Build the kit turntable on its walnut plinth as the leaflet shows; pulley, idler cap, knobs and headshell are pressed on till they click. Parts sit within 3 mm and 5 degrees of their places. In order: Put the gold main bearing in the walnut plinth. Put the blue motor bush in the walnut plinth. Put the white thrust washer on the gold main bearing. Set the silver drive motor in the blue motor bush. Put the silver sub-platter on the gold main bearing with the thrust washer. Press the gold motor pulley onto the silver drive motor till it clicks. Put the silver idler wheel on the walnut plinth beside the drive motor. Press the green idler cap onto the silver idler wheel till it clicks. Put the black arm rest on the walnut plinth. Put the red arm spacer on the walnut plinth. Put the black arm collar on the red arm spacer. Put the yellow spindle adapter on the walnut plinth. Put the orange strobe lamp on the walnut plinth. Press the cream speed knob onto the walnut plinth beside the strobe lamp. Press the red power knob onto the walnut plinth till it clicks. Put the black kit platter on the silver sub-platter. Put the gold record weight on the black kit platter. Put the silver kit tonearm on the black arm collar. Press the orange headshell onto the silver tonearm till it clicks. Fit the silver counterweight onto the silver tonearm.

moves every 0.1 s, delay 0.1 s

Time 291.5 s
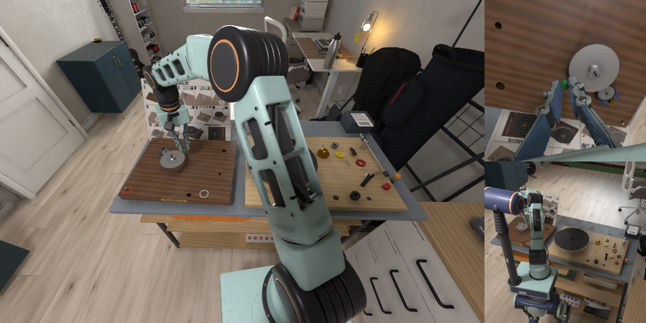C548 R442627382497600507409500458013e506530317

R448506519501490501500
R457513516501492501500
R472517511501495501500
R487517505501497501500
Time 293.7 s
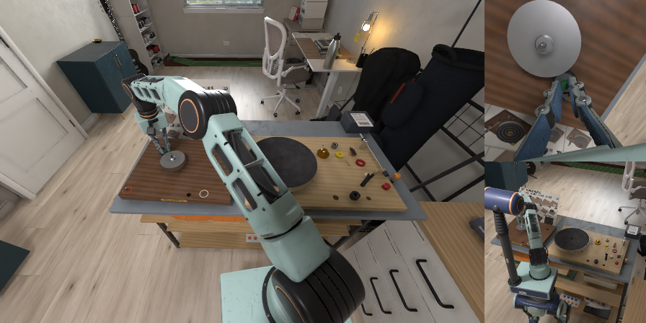C548 R419639390495600507416500445013e486556327

hold
R500504500
R500500500500500500514
R500500500500500500509
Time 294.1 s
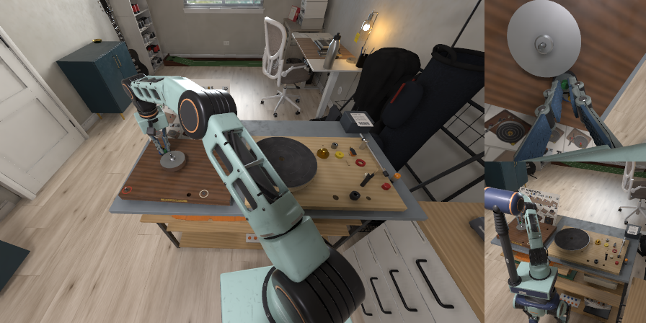C548 R419639390495600508416500445013e486556326

hold
hold
R500497500
R500488500
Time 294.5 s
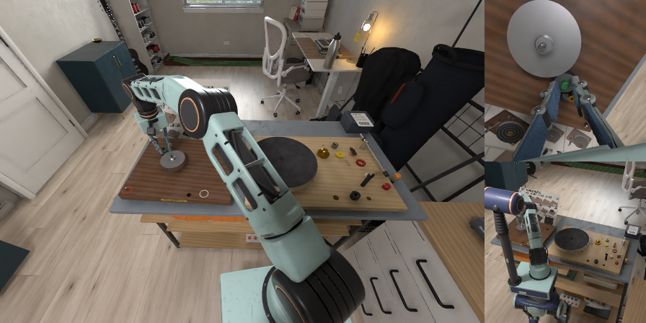C548 R419639390495600508416500445022e487555326

R501479500
R504476499
R510478498499501500512
R525483495499502500500e523475498
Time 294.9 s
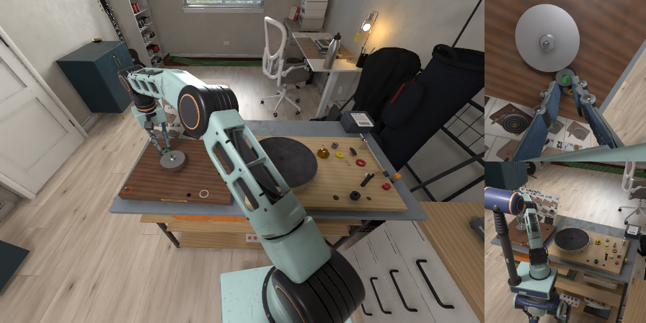C548 R420632390495600508416500445022e488552325

R541488493499503500500
R554493491499504500500
R561496489499505499500
R564498488499506499500
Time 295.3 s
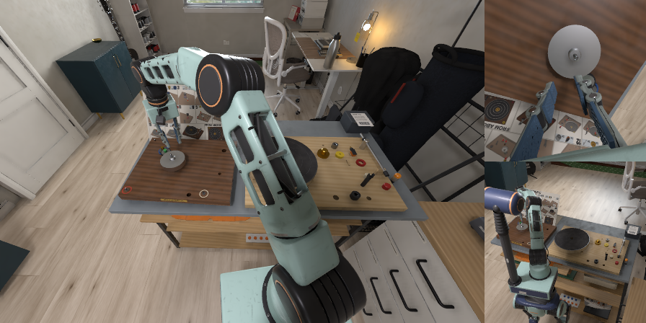C548 R436626387495600507414499449034e501538322

R565498488499506499500
R564499488498505499500
R564499489498505499500
R564498489498505499500
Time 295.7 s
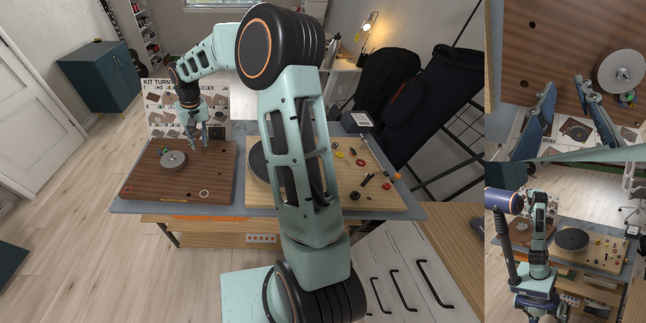C548 R467625381496600507410499457034e521521311

R564498488498505499500
R564499488498505499500
R563499489499506499500
R563498489499506499500
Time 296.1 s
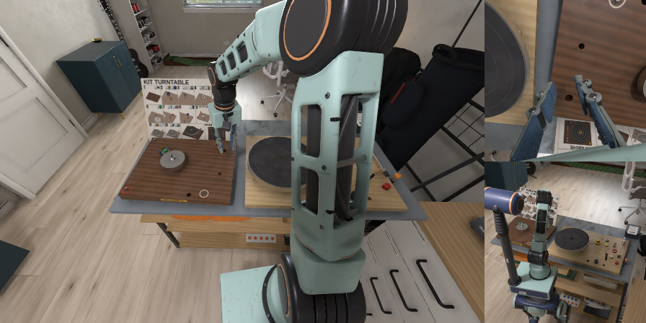C548 R495625376497600506407499464034e532514301

R564498489499505499500
R564498489498505499500
R564499489498506499500
R563499489499505500500
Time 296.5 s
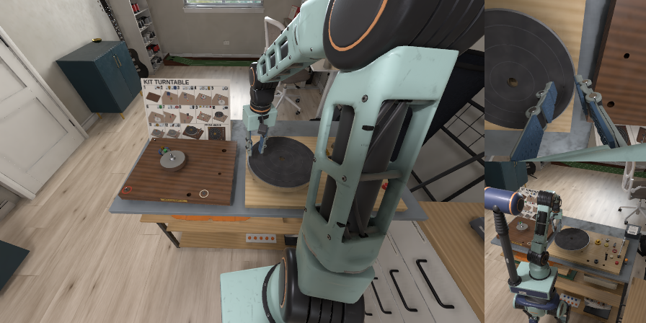C548 R519624372498600505404499471034e537511295

R563498489499505499500
R563498489499505499500e516498492
R563499489499505499500e517500494
R563499488499506499500
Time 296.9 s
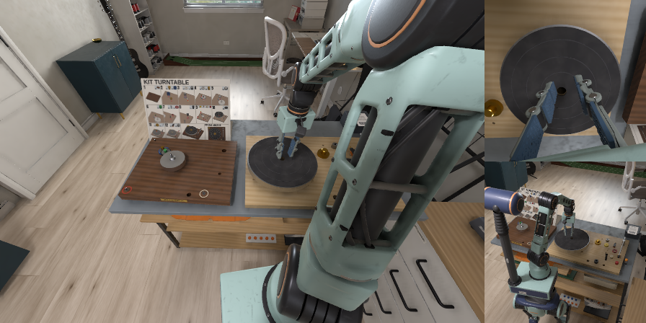C548 R551624367498600504402499480034e546509289

R563499489499506499500
R563499489499505499500
R564499489499505499500
R564499489499505499500
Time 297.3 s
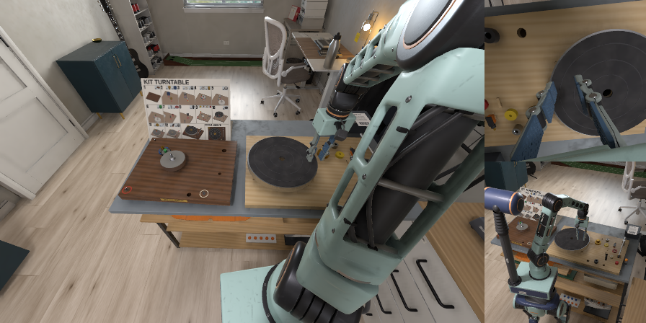C548 R575623363499600503401499487034e551510288

R563499489499505499500
R563499489499506499500
R563499490499506499500
R557503490499505499500
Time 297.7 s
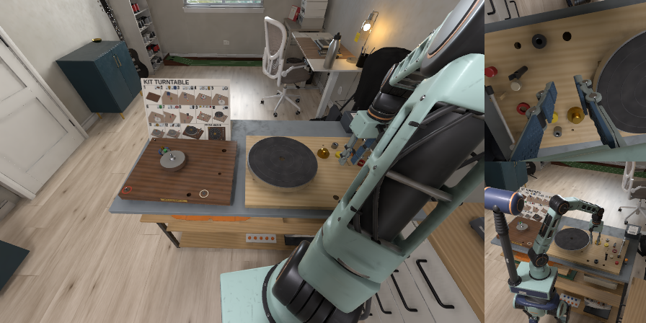C548 R606622357499600501400499496034e564515292

R550508491499504498500
R534512494
R519514497500501499500
R507510500501501499500
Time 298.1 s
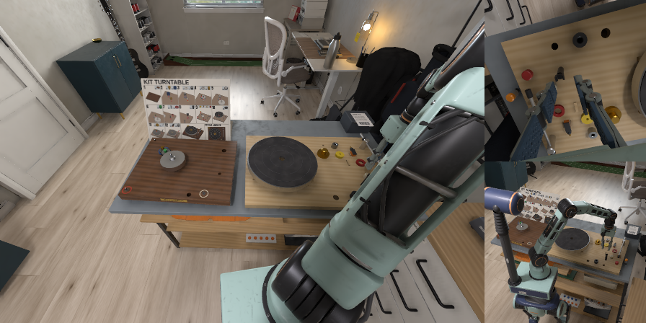C548 R624625354500600500400500501034e571520294

hold
hold
hold
R500508500
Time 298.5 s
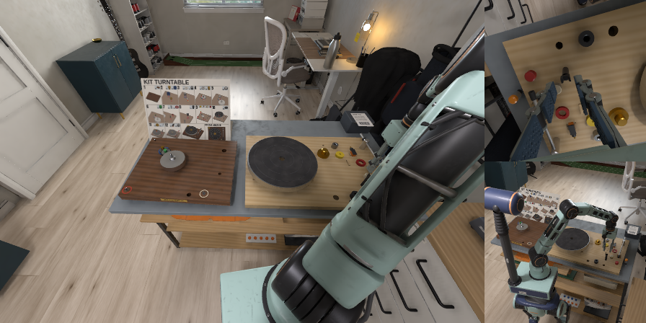C548 R626628354500600501400500501034e572520295

R500516499500501500500
R499520499
R499519500
R499516500
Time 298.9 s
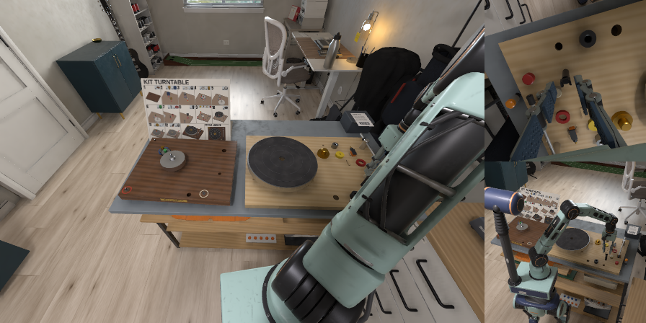C548 R626633354500600501400500502034e573522296

R500511500
R500507499
hold
R500501500
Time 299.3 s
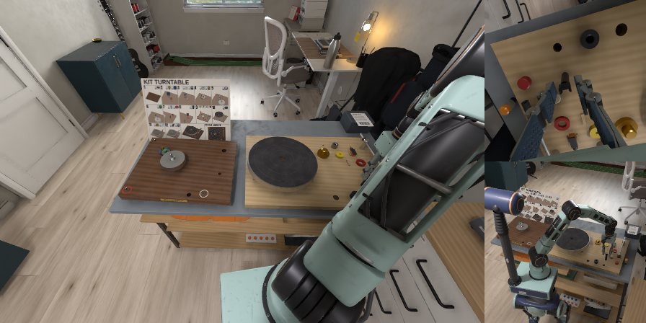C548 R625639354500600501400500502034e575523298

R500500500500500500474
hold
hold
hold
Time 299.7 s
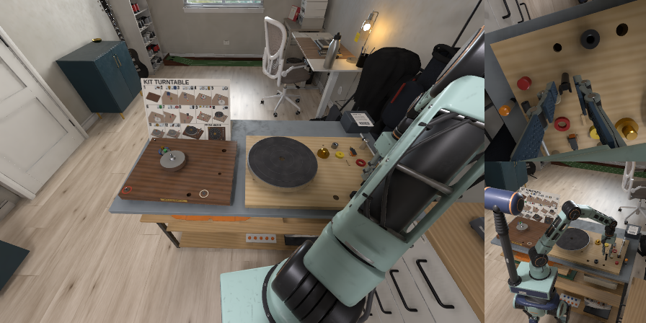C548 R625639354500600501400500502028e575524298

hold
hold
hold
hold
R500490500e500497495
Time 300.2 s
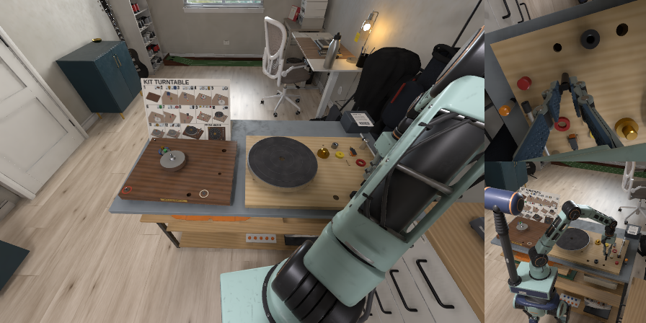C548 R625639354500600501400500502018e575524298

R500479500
R500470500
R499467501
R491471501
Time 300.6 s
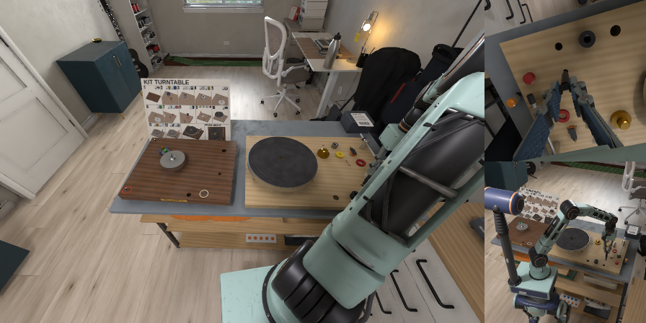C548 R625627354501600501400501502018e572520294

R480478502
R464486503
R451491503
R443494503
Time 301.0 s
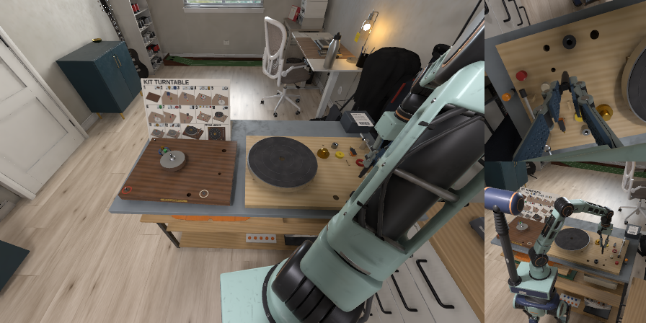C548 R614621355501600501400501502018e566516291

R440496504500501501500
R439498504
R440498504
R440498504
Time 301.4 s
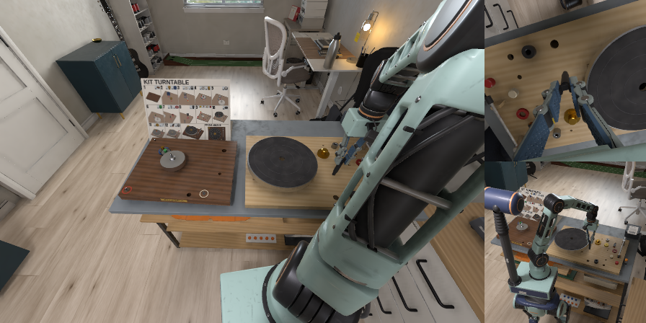C548 R588619356501600501400501503018e553510286

R441498504499501501500
R440497504
R441497504
R440498504
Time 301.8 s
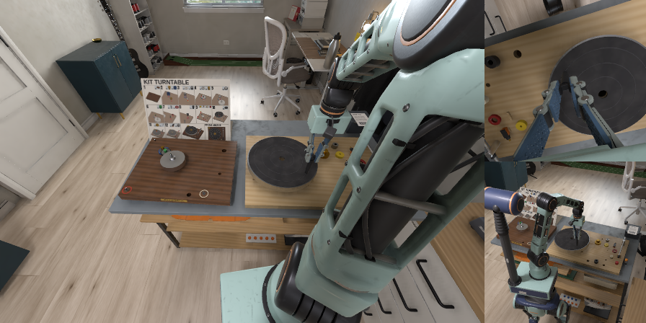C548 R562618358500600500400500504018e544507283

R440498504500501501500
R439498505
R440498505
R441498504
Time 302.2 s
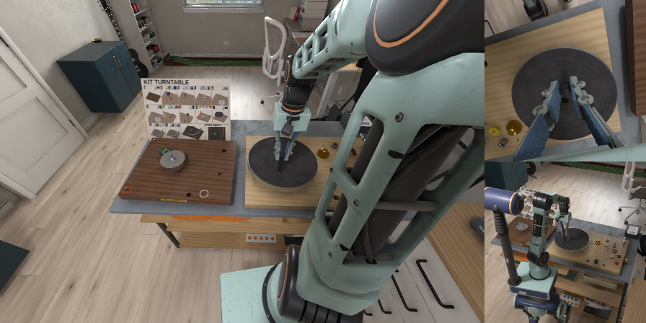C548 R532617360500600500400500505018e537507282

R440498504
R439498504500501501500
R439498505e492505516
R440499504e492506519
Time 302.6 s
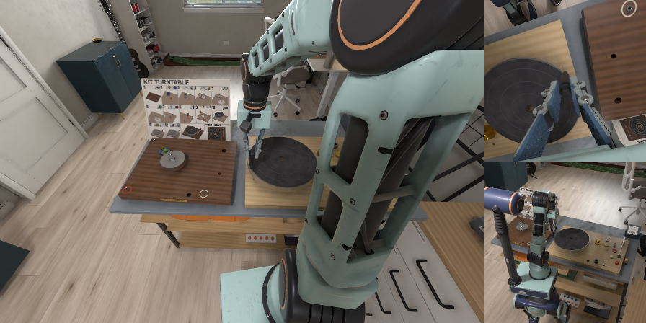C548 R509616361500600500400500506018e534507285

R442501504
R449508503
R459514503501501500500
R475518502
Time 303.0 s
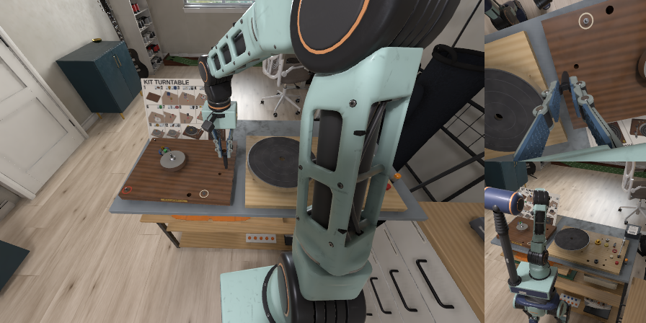C548 R485619363500600500400500506018e529511295

R489517501
R497510501
hold
R500500500
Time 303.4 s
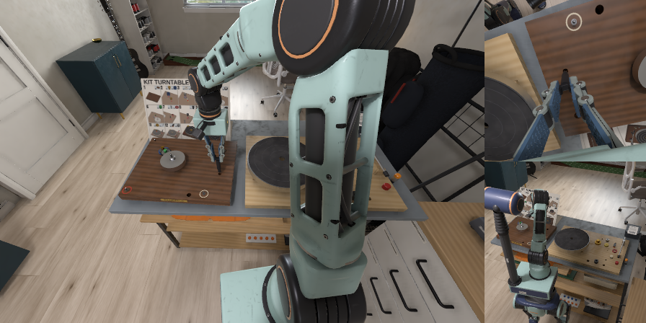C548 R480624363500600501400500507018e526514300

hold
hold
R500502500
R500505500
R500506500
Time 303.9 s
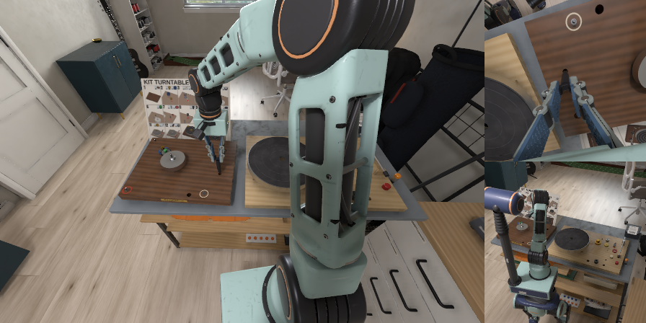C548 R480625363500600501400500507018e526514300

R501506499
R501505499
R500505500
R499506500
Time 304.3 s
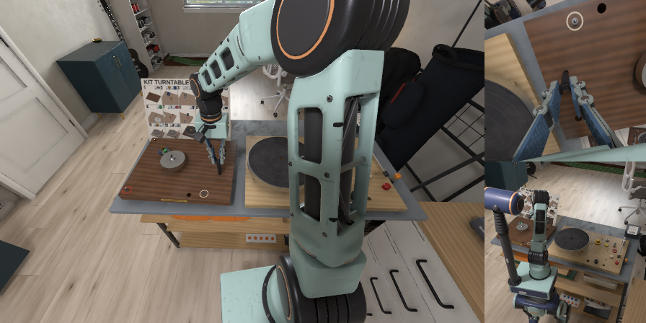C548 R480627363500600501400500507018e525514301

R500506500
R500506500
R500505500
R500506500
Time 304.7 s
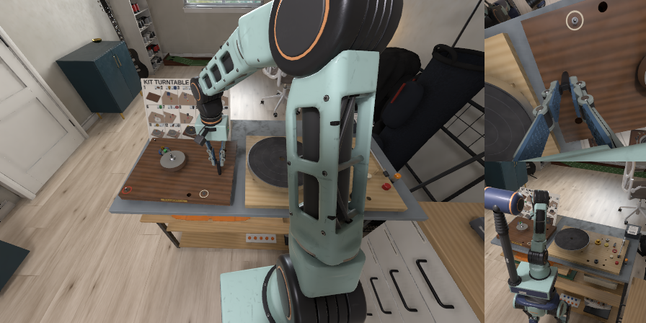C548 R480630363500600501400500507018e525515302

R500506500
R500506500
R500505500
R501504500
